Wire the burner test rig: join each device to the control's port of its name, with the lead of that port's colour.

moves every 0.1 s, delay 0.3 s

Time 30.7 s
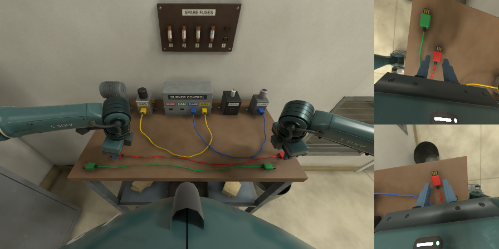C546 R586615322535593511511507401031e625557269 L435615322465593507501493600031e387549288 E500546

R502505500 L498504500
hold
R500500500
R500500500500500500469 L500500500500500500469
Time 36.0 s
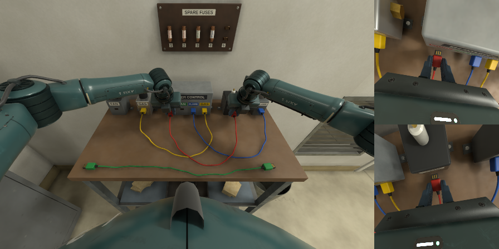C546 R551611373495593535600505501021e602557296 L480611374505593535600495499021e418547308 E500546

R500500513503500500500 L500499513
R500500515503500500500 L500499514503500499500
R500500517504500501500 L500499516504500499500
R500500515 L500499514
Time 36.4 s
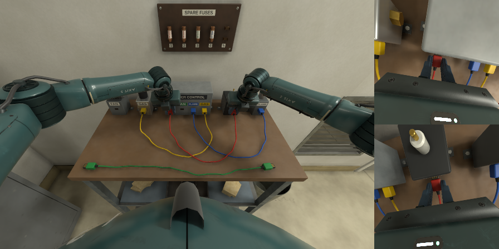C546 R551611376495593536600505502021e600557298 L480611377505593535600495499021e421548309 E500546

R500500513 L500499512
R500500509503500500500 L500499508503500500500
R500500504502500500500 L500499503501500500500
R500500499500500501500 L500500499500500500500
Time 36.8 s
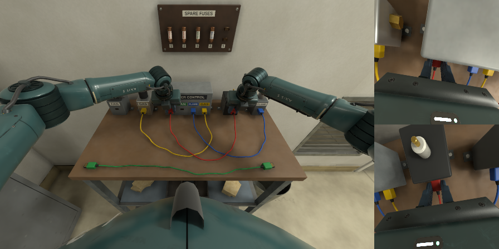C545 R551611379495593536600505502021e599557300 L480611379506593535600495499021e422548311 E500546

R500500499 L500500498
hold
hold
hold
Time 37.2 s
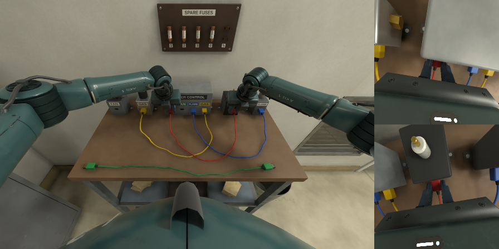C546 R551611377494593536600505502021e600557297 L480611377505593535600495499021e421547309 E500546

hold
R500500498
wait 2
R500500498499500500512 L500500498499500500512
hold
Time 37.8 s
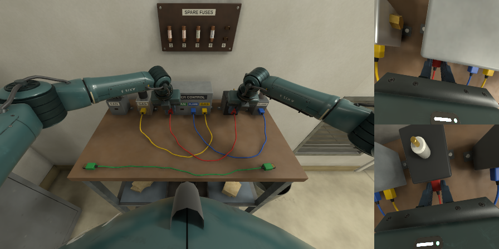C546 R551611377494593536600506502021e600557297 L480611377506593536600495499021e421547309 E500546

L500499500
R500499501 L500497501
R500494500 L499492499
R500489497501501500507 L498487495501499500507
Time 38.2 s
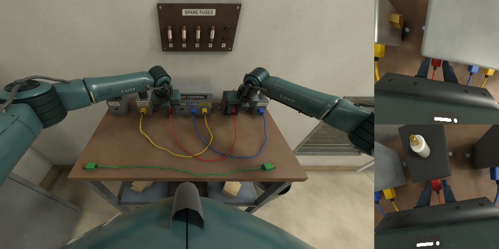C546 R551611376494593535600506502033e600557297 L480611377506594535600494499033e421548309 E500546

R502485490501503500500 L493485488501496500500
R503485483500506500500 L489486480500492500500
R504488474500510500500 L482490471499487500500
R504493467500514500500 L478495465499484500500
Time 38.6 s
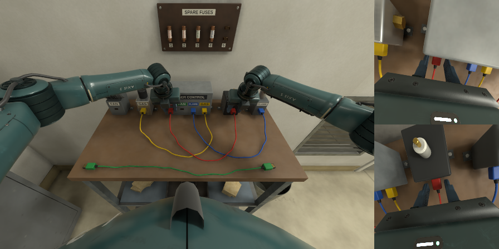C546 R551608376494593536600506501040e602556297 L479607376505593536600494500040e418545308 E500546

R505497462500516500500 L475498462500482500500
R505499461499517500500 L474498462500481500500
R506499461499517500500 L474499462499481500500
R506499461499518500500 L475499462499481500500
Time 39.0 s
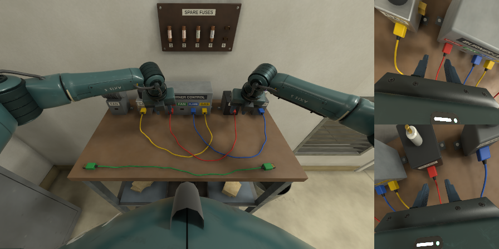C546 R553604364500593537599506485040e608554292 L472604363499593536598494519040e407543304 E500546

R506499461500518501500 L475499461499481500500
R505498461500517501500 L475499461499482501500
R505498461500517500500 L475499462499482501500
R505499462499518500500 L475499463499481500500
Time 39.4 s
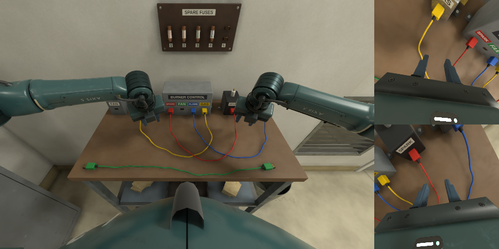C546 R556603346510593535590506458040e614555286 L460603346488593534588493548040e397542298 E500546

R505500467499518500500 L475500468499481500500
R505501472499518500500 L475502473499481500500
R505502478500517500500 L475503479500481500500
R505503482500517500500 L475503483500481500500
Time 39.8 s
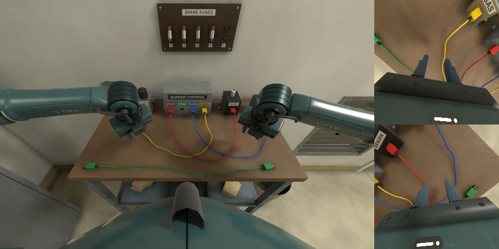C546 R558602332517593532579506439040e617555283 L451602332481593530574494567040e389542291 E500546

R506503484500518500500 L475503485500481501500
R505504485499518501500 L476503486499481500500
R505504485500517501500e499498500 L476504485499481500500
R505504485500517500500e501493501 L476503485500481500500
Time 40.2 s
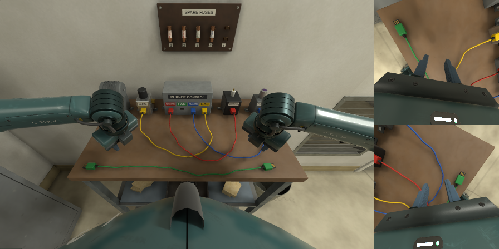C546 R560603323525593527562506422040e617557282 L440603324474593524554493584040e384543285 E500546

R505503485500517500500e501489502 L475503485500481501500
R505504485500517500500e500491502 L476503485500482500500
R505503485500517500500e501492501 L477503486500482500500
R504503486500516500500e501492501 L479503487500484500500
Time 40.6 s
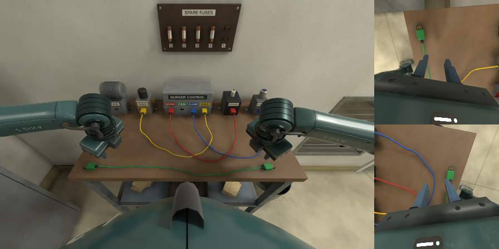C546 R562605317530593520540506409040e617555282 L430604317468593516529493596040e378544279 E500546

R503502490500512501500e501492500 L484503490499488500500
R502502493500508501500e500494500 L490502493499492500500
L495501497500496500500
hold
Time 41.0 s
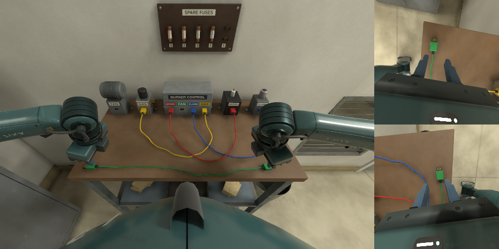C546 R564606311534593512518507402040e618551282 L421606312465593508505493600040e374544272 E500546

hold
hold
hold
hold
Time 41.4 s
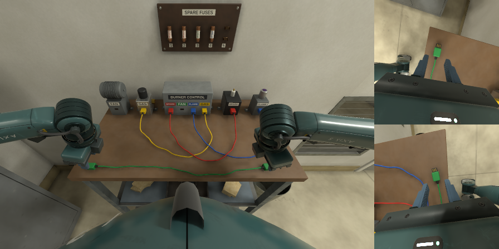C546 R564606310534594511513507401040e618551282 L419606310465593506500494600040e374544270 E500546

R500500501
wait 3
R502506501500500500494 L498505501500500500494
R505512502500500500491 L496512501500500500491
R508519503 L493519502
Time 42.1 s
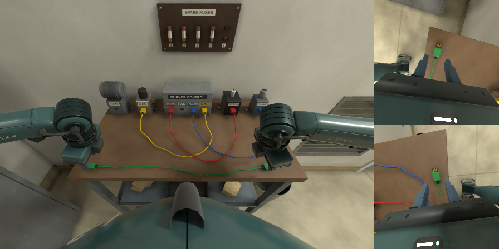C546 R564606310534594511513507401040e618551282 L419606310465593506500494600040e374544271 E500546

R509522503500499500500 L492522502
R508521503 L493521502
R506517502 L494517501
R505512502 L495512501
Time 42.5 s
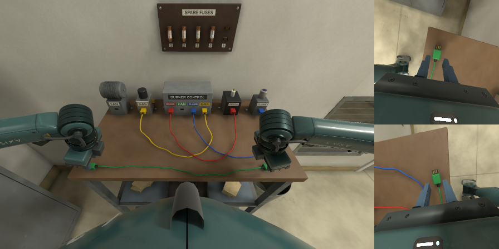C546 R567613311534594511513507401031e619553280 L417613311465593506500494600031e373546269 E500546

R503509501 L497509500e500499500
R502504500 L498504501
hold
L500500500
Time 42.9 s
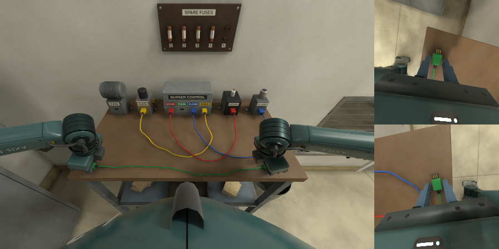C546 R569619312534594511514507401031e620555278 L415618311465593506500494600031e373547269 E500546

R501501500500500499469 L500500500500499500469
hold
hold
L501500500
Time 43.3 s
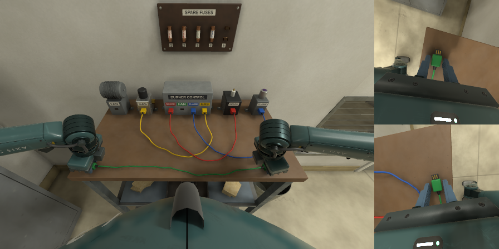C546 R569619311534593511514506401025e620555278 L415619311465593506499494600027e373547269 E500546

hold
hold
hold
R499497501 L501496500
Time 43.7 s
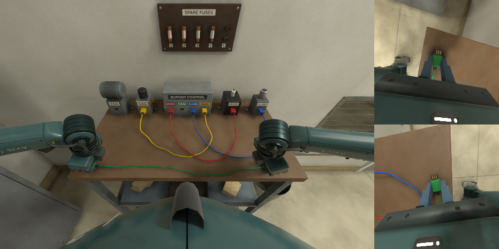C546 R569619311534593511514506401021e620555279 L415619311465593506499494600021e373547269 E500546

R497492501 L502491501500501500500
R493486503500498501500 L503485504500503500500
R489482508500495500500 L503482509500506500500
R482483518499490500500 L502483519500511501500
R477486527499486499500 L501486527500516501500
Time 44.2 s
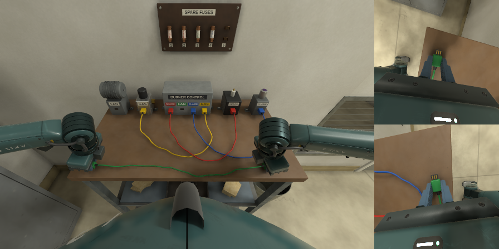C546 R568616312534593511515507401021e619554279 L415615312465593506501494600021e373546269 E500546

R473489532499484499500 L501489532499519501500
R472490533500483499500 L501489533500519500500
R471490534500482500500 L500490533500519500500
R471490535500481500500 L500490534500520500500
